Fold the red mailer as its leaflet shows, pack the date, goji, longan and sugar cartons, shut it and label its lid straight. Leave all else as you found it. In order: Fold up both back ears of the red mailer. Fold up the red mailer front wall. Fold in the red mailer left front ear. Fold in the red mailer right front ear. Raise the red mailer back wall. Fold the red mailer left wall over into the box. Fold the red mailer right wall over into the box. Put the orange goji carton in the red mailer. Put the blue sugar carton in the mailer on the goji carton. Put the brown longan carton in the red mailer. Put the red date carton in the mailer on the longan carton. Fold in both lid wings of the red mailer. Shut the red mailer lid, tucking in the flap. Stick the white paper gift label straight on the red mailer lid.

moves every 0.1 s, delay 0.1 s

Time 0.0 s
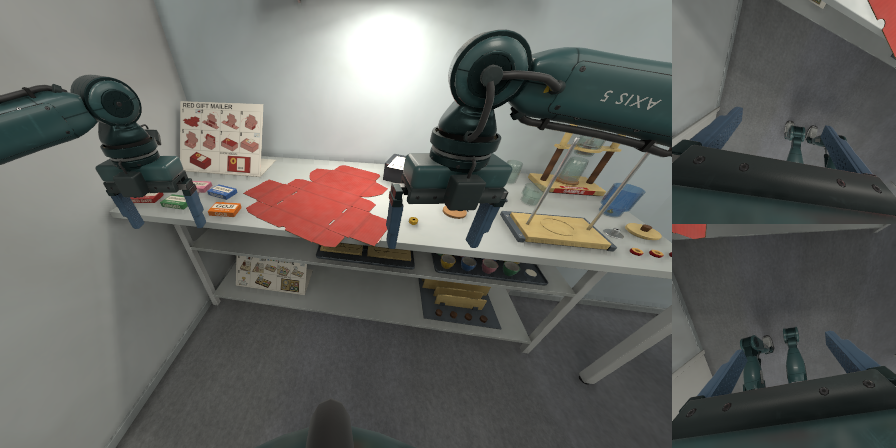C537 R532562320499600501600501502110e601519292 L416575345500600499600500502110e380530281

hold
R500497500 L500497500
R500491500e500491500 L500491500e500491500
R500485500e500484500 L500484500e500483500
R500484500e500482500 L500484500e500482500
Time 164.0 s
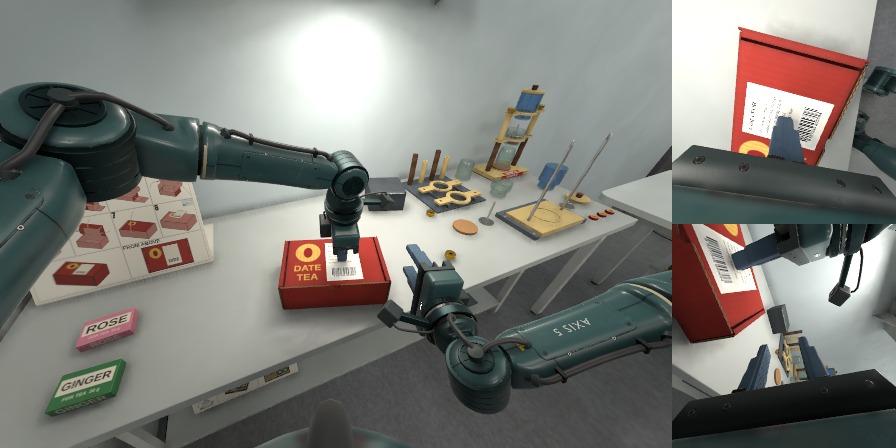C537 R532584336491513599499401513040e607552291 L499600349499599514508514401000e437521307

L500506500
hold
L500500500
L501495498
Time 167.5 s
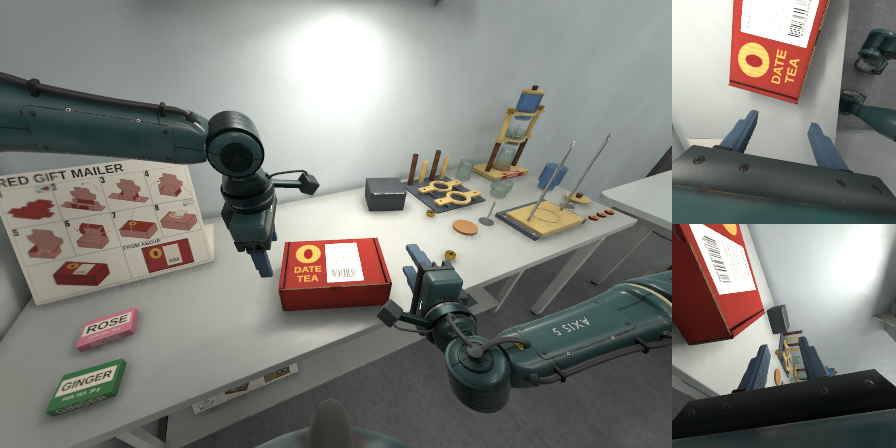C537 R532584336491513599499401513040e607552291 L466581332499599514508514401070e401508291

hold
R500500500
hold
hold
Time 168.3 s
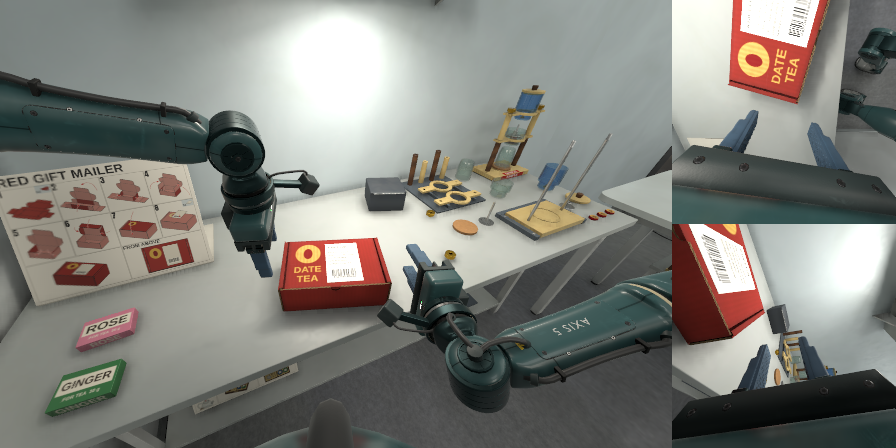C537 R532584336492513599499401513040e607552291 L466582332499599514508514401070e402508291

done
